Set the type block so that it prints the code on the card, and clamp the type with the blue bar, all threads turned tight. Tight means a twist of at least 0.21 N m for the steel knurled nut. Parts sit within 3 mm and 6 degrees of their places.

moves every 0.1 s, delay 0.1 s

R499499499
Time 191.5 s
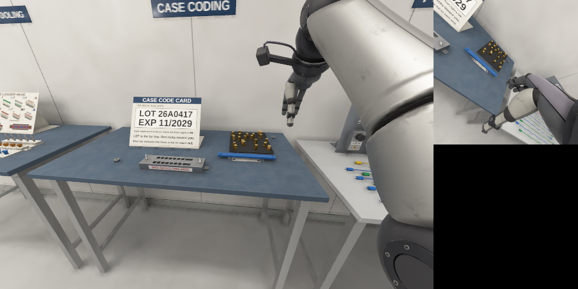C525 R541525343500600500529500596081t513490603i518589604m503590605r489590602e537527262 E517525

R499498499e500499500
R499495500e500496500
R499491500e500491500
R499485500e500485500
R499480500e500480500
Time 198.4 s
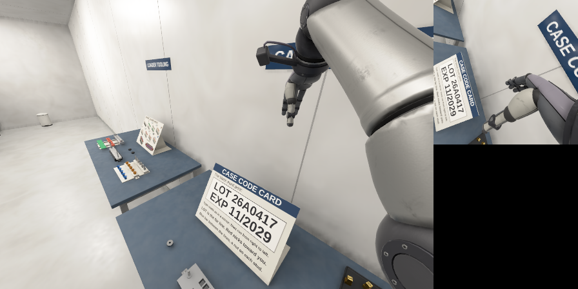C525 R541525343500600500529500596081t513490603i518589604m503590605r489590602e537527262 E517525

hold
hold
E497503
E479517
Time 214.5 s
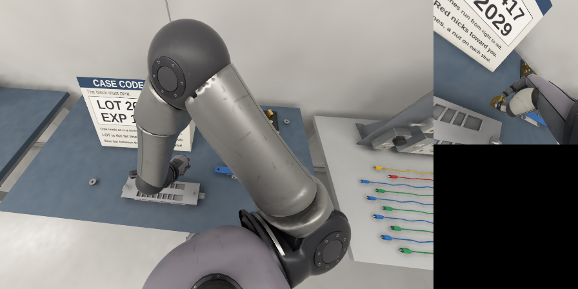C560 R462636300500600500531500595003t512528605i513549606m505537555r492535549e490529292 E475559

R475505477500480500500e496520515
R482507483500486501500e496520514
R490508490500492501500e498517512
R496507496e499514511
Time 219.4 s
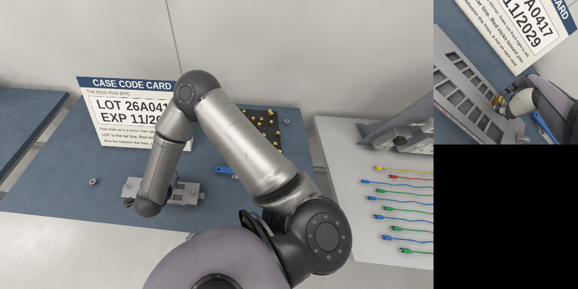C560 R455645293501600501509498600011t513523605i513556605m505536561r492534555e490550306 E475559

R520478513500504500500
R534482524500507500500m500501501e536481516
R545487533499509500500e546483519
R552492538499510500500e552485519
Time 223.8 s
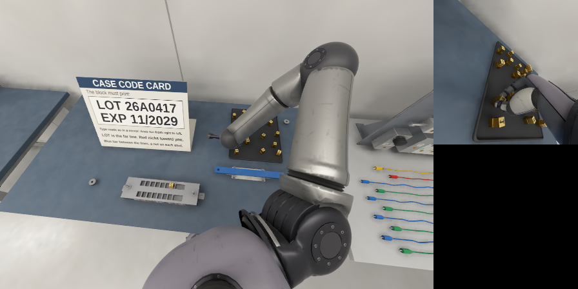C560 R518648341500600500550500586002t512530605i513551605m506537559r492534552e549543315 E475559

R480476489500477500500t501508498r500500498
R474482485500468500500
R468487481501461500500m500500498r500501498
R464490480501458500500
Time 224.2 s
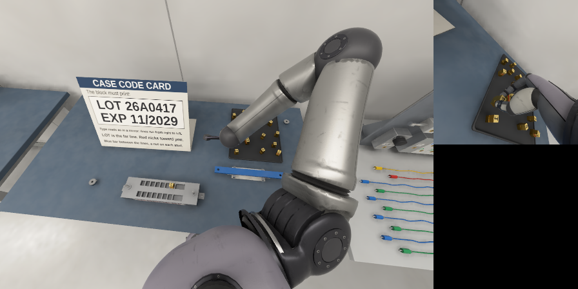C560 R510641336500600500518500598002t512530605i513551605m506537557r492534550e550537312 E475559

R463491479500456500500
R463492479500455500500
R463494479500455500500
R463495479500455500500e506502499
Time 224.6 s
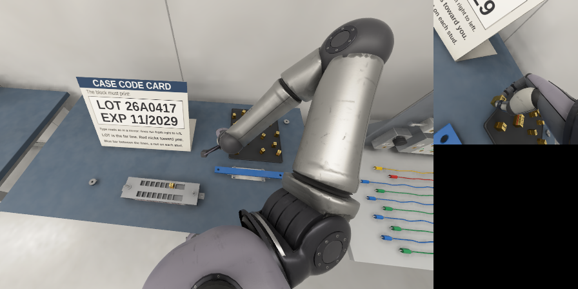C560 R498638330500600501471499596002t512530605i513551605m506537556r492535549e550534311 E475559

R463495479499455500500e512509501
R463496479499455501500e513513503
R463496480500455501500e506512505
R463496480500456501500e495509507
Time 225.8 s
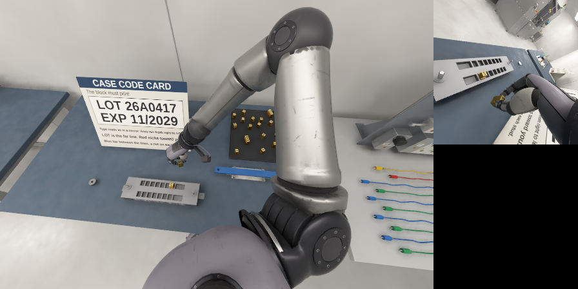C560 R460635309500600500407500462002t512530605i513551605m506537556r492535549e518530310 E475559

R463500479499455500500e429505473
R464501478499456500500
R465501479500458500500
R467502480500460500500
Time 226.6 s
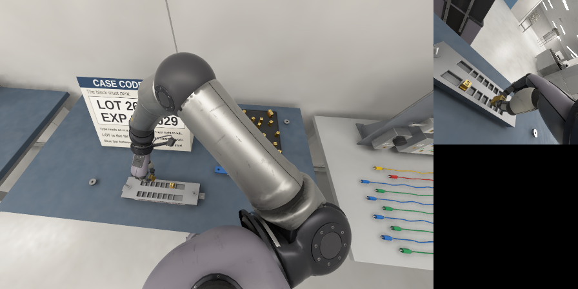C560 R436637295500600500482500402002t513530605i513551605m506537555r492535549e484541296 E475559

R493506495500491500500
R497507498
R500506500
R500505500
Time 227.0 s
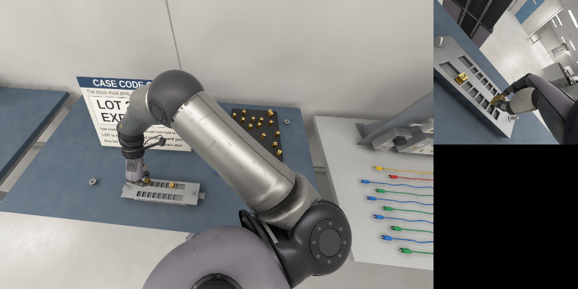C560 R434639294500600499490499401002t513530605i513551605m506537555r492535549e482546296 E475559

hold
R500501499
hold
hold
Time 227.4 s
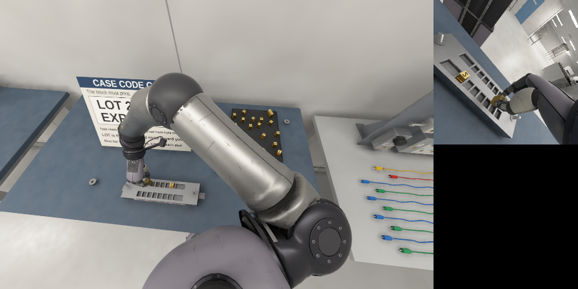C560 R434640295500600499490499401002t513530605i513551605m506537555r492535549e482546297 E475559

hold
hold
hold
R501499499
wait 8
R502500501501498501500
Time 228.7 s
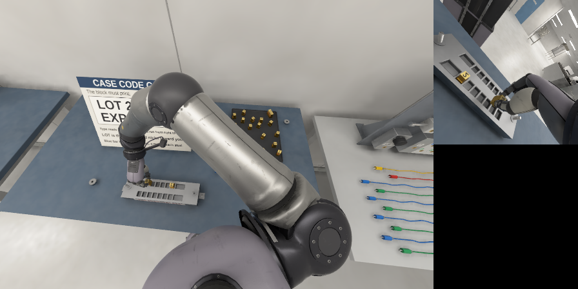C560 R434640294500600499490499401002t513530605i513551605m506537555r492535549e482546297 E475559

R504501503503497502500
R504502503
R502504501502499502500
R500506500
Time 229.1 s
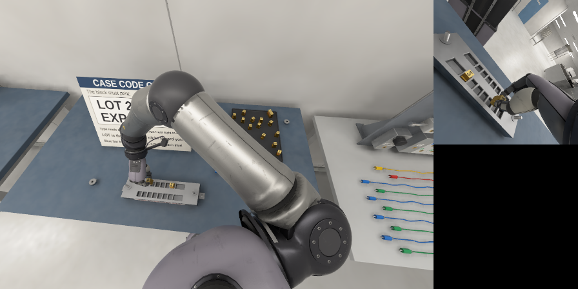C560 R435641295498600502492502400002t513530605i513551605m506537555r492535549e482545297 E475559

R500508499
R500507500
R500507499
R500507499
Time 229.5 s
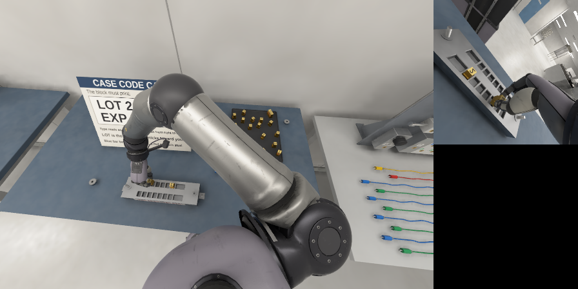C560 R435644296497600502492502400002t513530605i513551605m506537555r492535549e482547297 E475559

R500508499
R500508500
R501508500t500508497
R500507500
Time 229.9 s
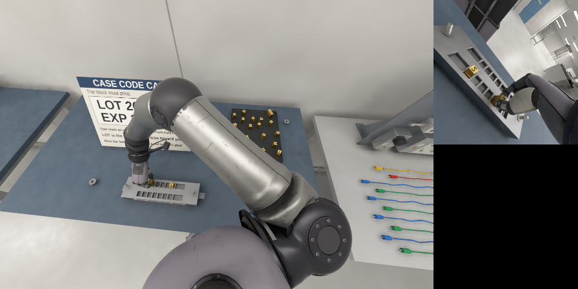C560 R435647296497600502492502400002t514530605i513551605m506537555r492535549e481549298 E475559

R500503500
hold
hold
Rt500504499i501496499
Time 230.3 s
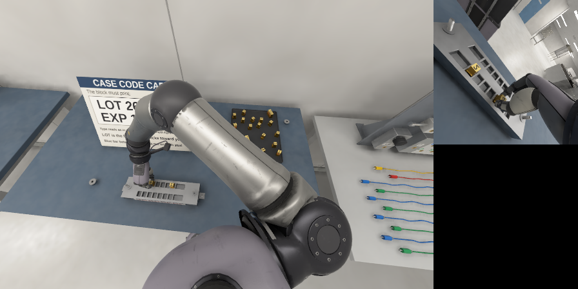C560 R435648295497600502492502400001t513530604i513551605m506537555r492535549e481550298 E475559

Rt501500500i500500501
R500499500t500498500i500501500
Rt500497500i500502500
Rt500496500i500503499
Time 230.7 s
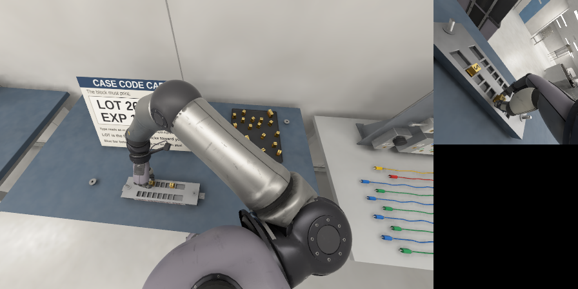C560 R435648296497600502492502400004t513528605i513553606m506537555r492535549e481550298 E475559

Rt500496500i500504500
hold
Rt500497500i499500500m500500502r500499502
Ri500499500m500500505r500499504
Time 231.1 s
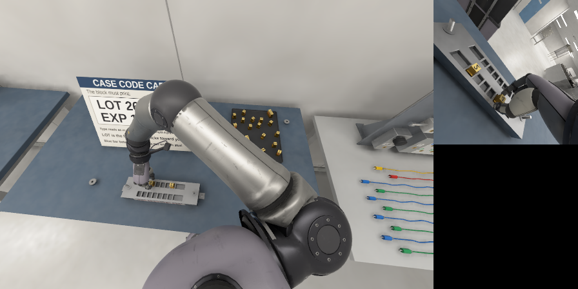C560 R435648296497600502492502400010t513524605i513557606m506537556r492534550e481550298 E475559

Rm500500505r500499505
R500499499m500500504
Rm500499503r500500502
R500494499m500500502r500500501
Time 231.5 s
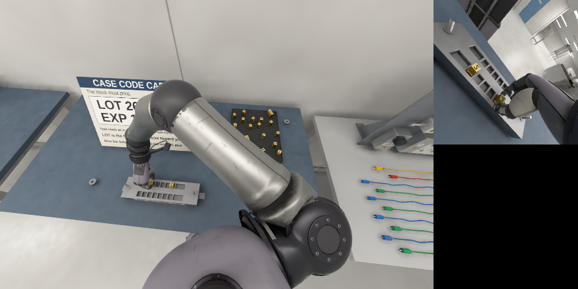C560 R435648296497600502492502400010t513523605i513556606m506536560r492534554e481550298 E475559

R500485499m499500502r500500501
R505480504500505500500e510483503
R515480512500513500500e520478509
R527484522499524500500e530475516
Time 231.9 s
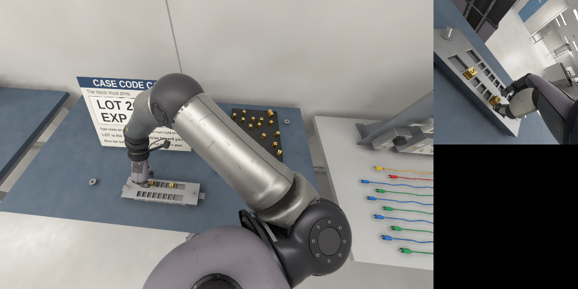C560 R438641298498600503483502402010t513523605i513556606m505536562r492534555e485545299 E475559

R536488530499533500500e535473516
R542491536499539499500e539474515
R545494538500542499500
R547495539500543499500
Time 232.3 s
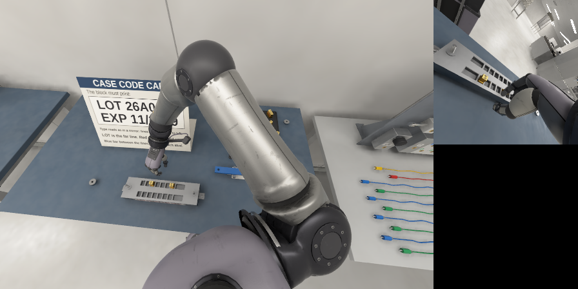C560 R451639309499600502445501417010t513523605i513556606m505536562r492534555e498536304 E475559

R547497539500543500500
R547498540500543500500
R547499540500543500500e556493514
R547499539500543500500
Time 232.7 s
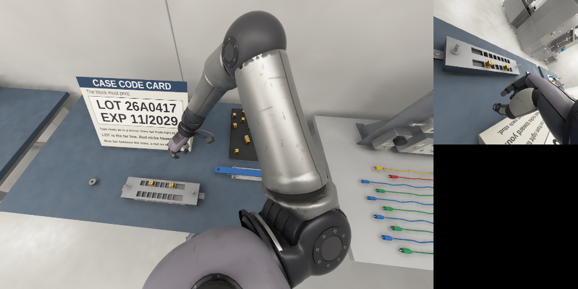C560 R469638326500600502407501463010t513523605i513556606m505536562r492534555e516531310 E475559

R547500539499544500500
R547500539499544500500
R546501539500543500500
R546501539500543499500e562511500
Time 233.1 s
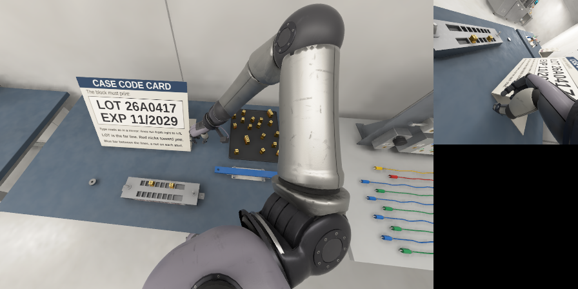C560 R484638338500600501400500509010t513523605i513556606m505536562r492534555e536531312 E475559

R546502539500543499500e569522498
R546503539500543500500e577535494
R546504539500543500500
R546505538500542500500
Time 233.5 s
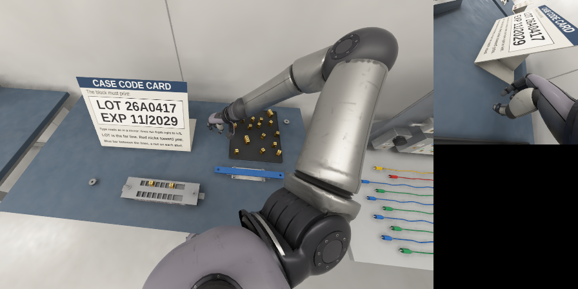C560 R500640352501600500419501559010t513523605i513556606m505536562r492534555e561541310 E475559

R544505537500541500500
R539506533501537500500
R533507528501531500500
R525508522501524499500
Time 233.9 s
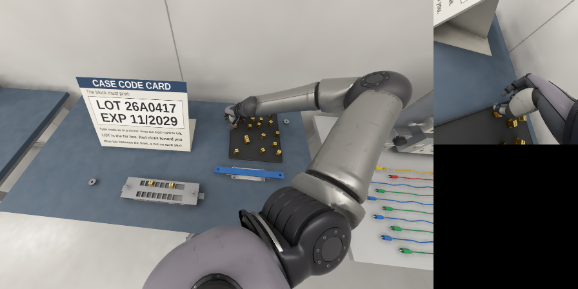C560 R515642364500600499454501589010t513523605i513556606m505536562r492534555e574554307 E475559

R518510516501517499500
R512510510500511499500
R505509504500506500500
R502506501
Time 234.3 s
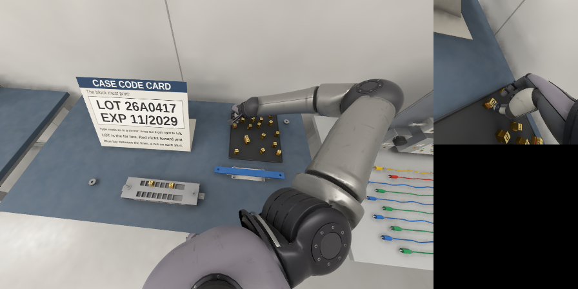C560 R520646369501600499469501595010t513523605i513556606m505536562r492534555e574557308 E475559

hold
hold
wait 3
R498499499
hold
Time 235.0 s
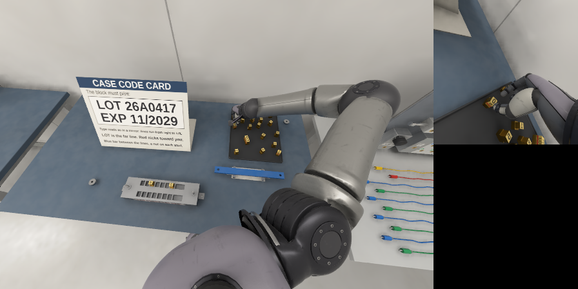C560 R520646369500600499470501595010t513523605i513556606m505536562r492534555e574558308 E475559

hold
hold
R498504498
R497508497501501501500
R497511497
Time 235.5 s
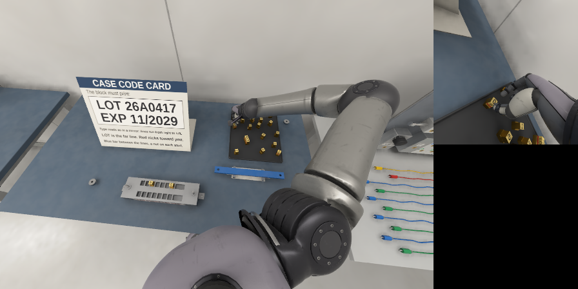C560 R519648369500600500470500595010t513523605i513556606m505536562r492534555e573559309 E475559

R498512498
R499510499
R499507499t499505500i500494500
R499504500
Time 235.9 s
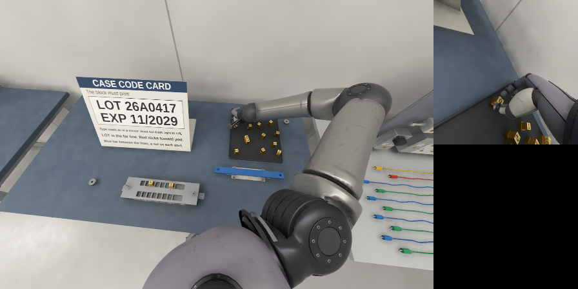C560 R519651368500600500471500596010t513523605i513556606m505536562r492534555e573561309 E475559

R500502500t499505500i500493500
R500501499t500505500i501493500
R500501499t500501500
Rt501506498i501494498m500500499r500500499
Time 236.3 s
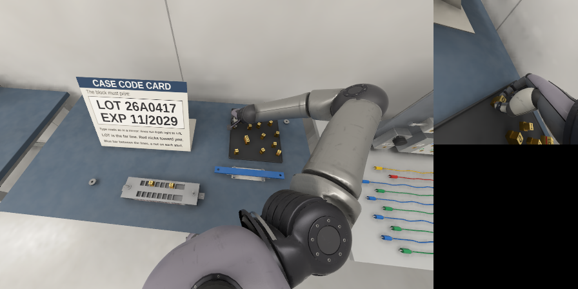C560 R519652369500600500471500596003t512527605i513550607m505536562r492534555e573561310 E475559

R499498500t501508497i501493497m501500497r500500497
R499491499t501511497i501492497
R498483498i501491497m500500497
R493475493500501499500m500500497r500500498
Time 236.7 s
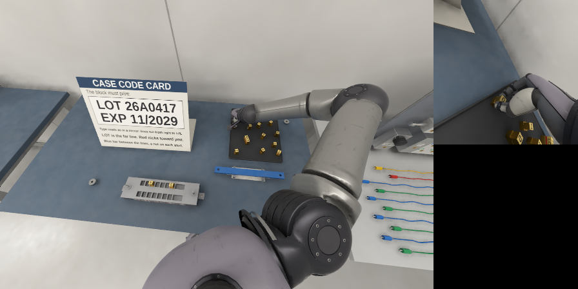C560 R519651368500600500471500596002t513528605i513549606m506536560r492534553e573560309 E475559

R485471486500502500500i502490497r500500498
R473473475500504500500
R462479465500505500500m500500498r500501498
R454485458500506499500
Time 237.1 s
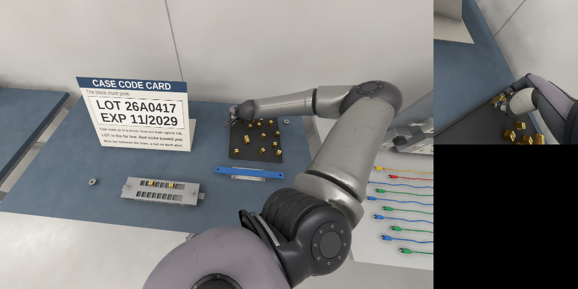C560 R511641361500600500474500597002t512528605i514549606m505537557r492534550e573557308 E475559

R451489456500507499500
R451491455500507500500
R451492455500507500500
R451494454500507500500
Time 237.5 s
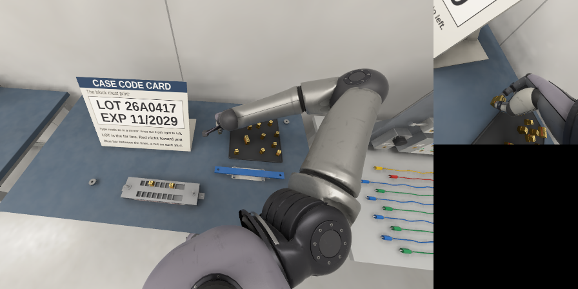C560 R496638347500600500482500598002t512528605i514549606m505537556r492535549e562553314 E475559

R450495454500506500500
R450496454500506500500
R450496454499507500500
R451497454499507500500
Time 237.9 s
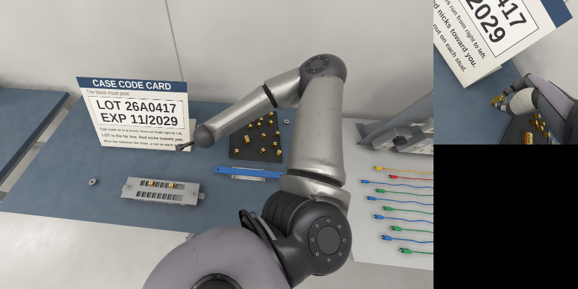C560 R477636330500600500491500600002t512528605i514549606m505537556r492535549e541551320 E475559

R451497454500507500500
R451498454500506500500e436508498
R450499454500506501500e435513492
R452500455500506501500e437515487
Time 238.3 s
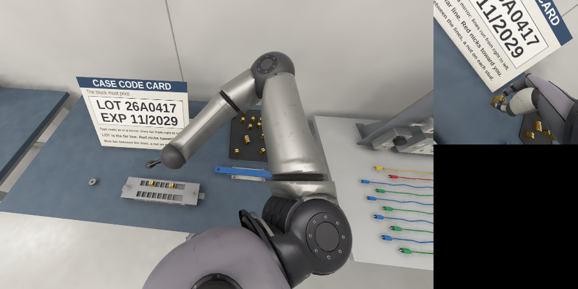C560 R462636316500600500499500600002t512528605i514549606m505537556r492535549e517553320 E475559

R453501457500506500500e440516483
R458502461500506500500
R464503466500505500500
R473505473500504501500
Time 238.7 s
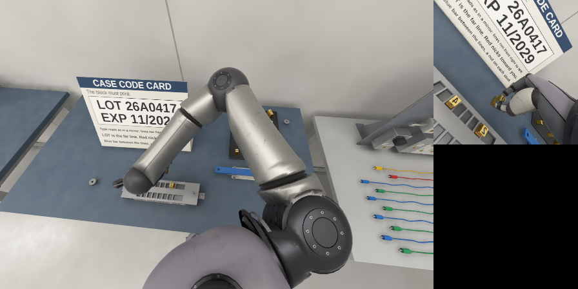C560 R444637300500600500507500600002t512528605i514549606m505537556r492535549e498559314 E475559

R480506480t502509498m500501499r500501499
R488507488
R494507495500501500500
R499506499
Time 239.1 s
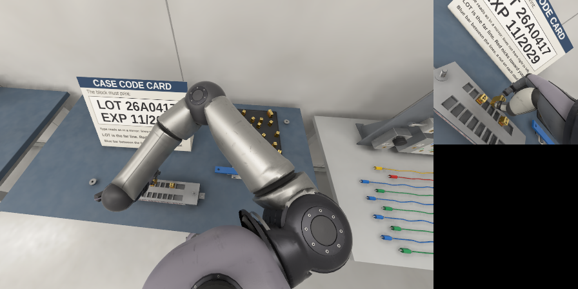C560 R439639295500600500509500600003t513528605i514549606m505538555r492536549e491561310 E475559

R500505500
hold
hold
hold
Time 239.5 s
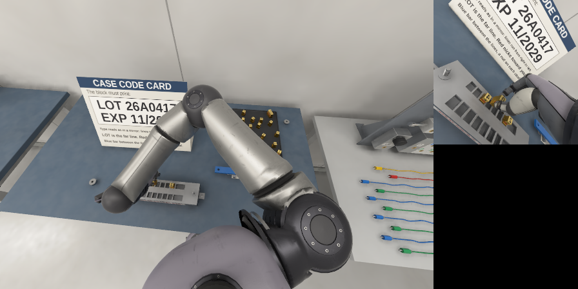C560 R439641295500600500510500600003t513528605i514549606m505538555r492536549e490562310 E475559

hold
hold
R501500500
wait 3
R502500499499503500500
R504502500499506499500e503506503
R503504500499506499500
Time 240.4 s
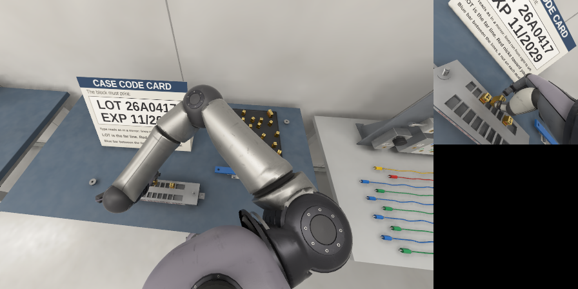C560 R439641295500600500512500599003t513528605i514549606m505538555r492536549e491563310 E475559

R502506500
R500506500
R500507499
R500507499
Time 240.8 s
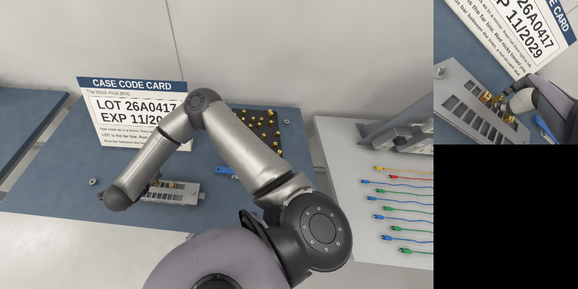C560 R440643295501600499516501599003t513528605i514549606m505538555r492536549e491565310 E475559

R500507499
R500507499
R500508499
R500508500
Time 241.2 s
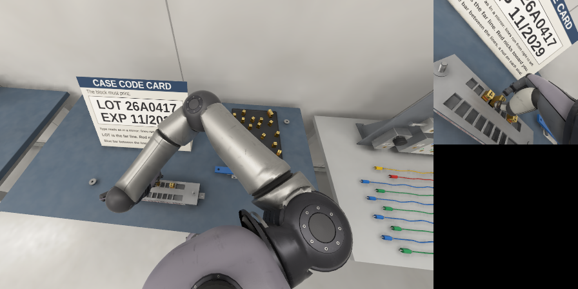C560 R440646295501600499516501599003t513528605i514549606m505538555r492536549e490566310 E475559

R501509500
hold
hold
hold
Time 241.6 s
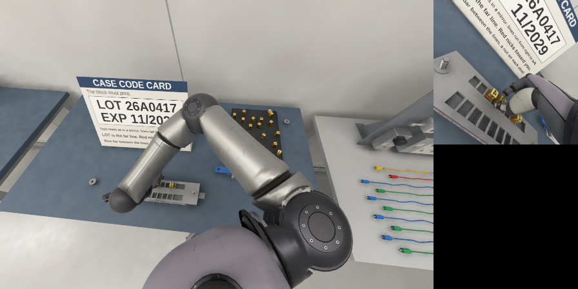C560 R440648295501600499516501599003t513528605i514548606m505538555r492536549e489567310 E475559

Rt502508498i500493498
Rt501503499i500498499
Rt500499500i500501500
Rt500498500i501502500
Rt500497500i500503500
Rt500496500i500504500
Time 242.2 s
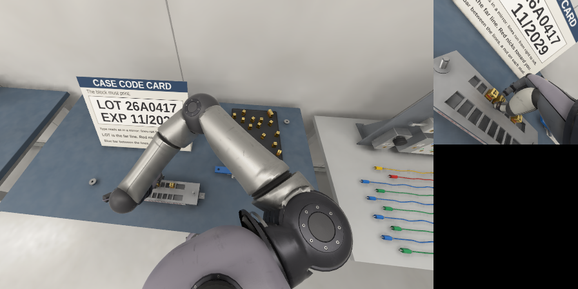C560 R440648295501600499516501599006t513525605i514550606m505538555r492536549e489567310 E475559

Rt500495499i499506499m500499503r500499503
Rt500498499m500499504r500499504
Rm500501504r500499505
Rt500501500i499501500m500501503r500499504
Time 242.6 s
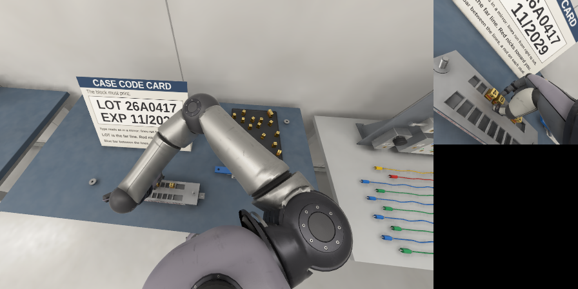C560 R440648295501600499516501599012t513522604i514556605m505537558r492535552e489567310 E475559

Rm500500502
R500499499m500500502
R500497499r500500501
R500489499
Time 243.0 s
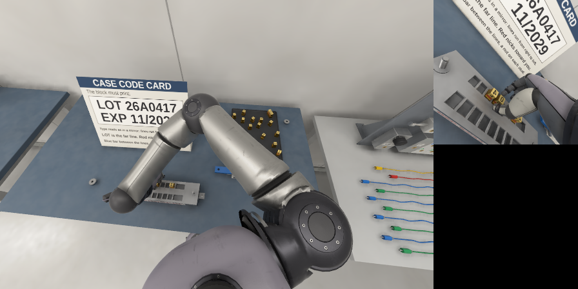C560 R440648295501600499516501599012t513522605i513556605m505537561r492534555e489567310 E475559

R502482501500498500500m500500501
R513479506500491501500e520482512
R528480513500481503500e539477521
R544485521500472504500m500499501e559472527
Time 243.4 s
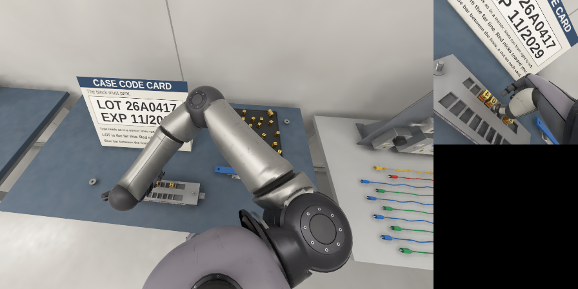C560 R444642297500600499506501600012t513522605i513556605m506537562r492534555e496561313 E475559

R555489525500465505500e578470527
R560493527499461505500
R562495526498459505500
R562497526497459505500
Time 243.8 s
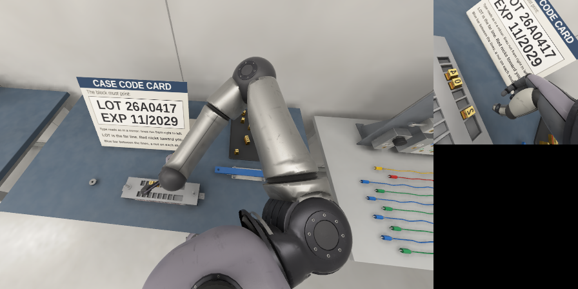C560 R464639307494600497461500592011t513522605i513556605m506536562r492534555e527551321 E475559

R562498526496459505500
R562500526495458504500e611493463
R560501525495458504500e580486459
R557502525494458505500
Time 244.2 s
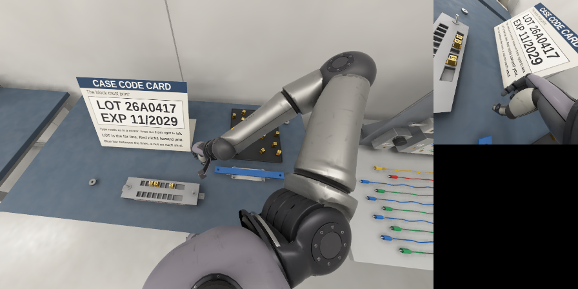C560 R486639316493599488421502561011t513522605i513556605m506536562r492534555e564547311 E475559

R555502527495460505500e482453485
R555503530495462503500e451456500
R555504531496464502500e440474512
R550506526496467500500e443493518
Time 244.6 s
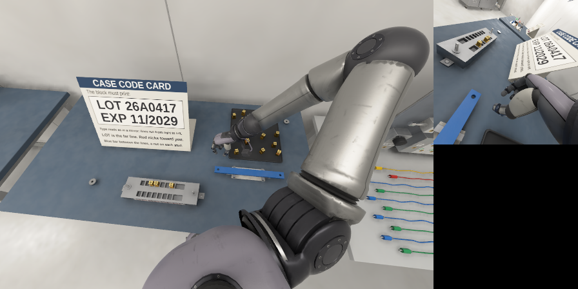C560 R506641326496598479402499517011t513522605i513556605m506536562r492534555e555533308 E475559

R542508521496471499500e452508520
R530510514496478499500e464515518
R520511509497484499500e473518515
R511510505e485514510
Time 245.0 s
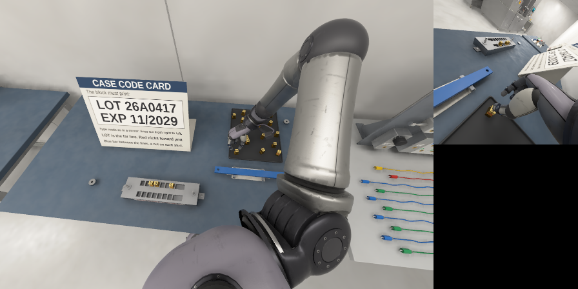C560 R519644332503597475401500488011t513522605i513556605m506536562r492534555e541537314 E475559

R504509502500496500500e492510506
R501505500500499500500e498506503
hold
hold
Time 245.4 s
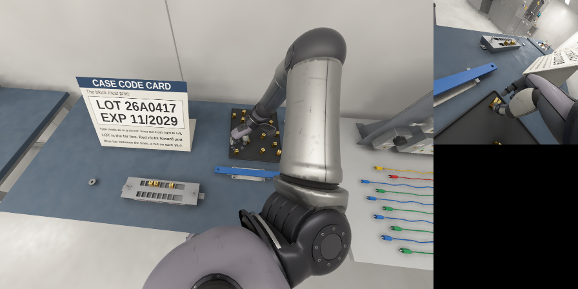C560 R520646332504597474401500484011t513522605i513556605m506536562r492534555e539540316 E475559

hold
hold
hold
R498499498
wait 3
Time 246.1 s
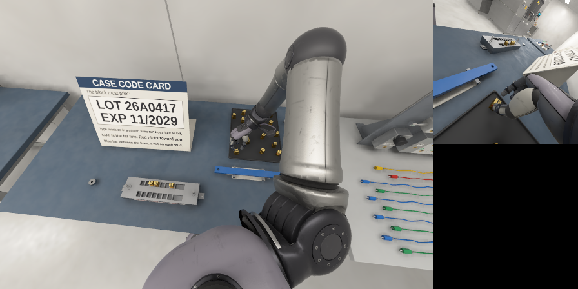C560 R520646332504597474401500484011t513522605i513556605m506536562r492534555e539539316 E475559

hold
R498504499
R497508499
R497511499
R498511500
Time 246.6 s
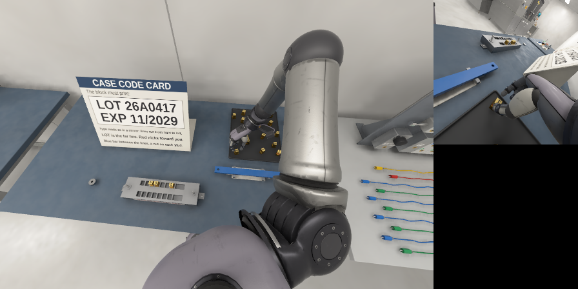C560 R519649332504597474401500484011t513522605i513556605m506536562r492534555e539541317 E475559

R499509499
R499507499t499505500i500496500
R499505499t499506500i500495500
Ri500495500
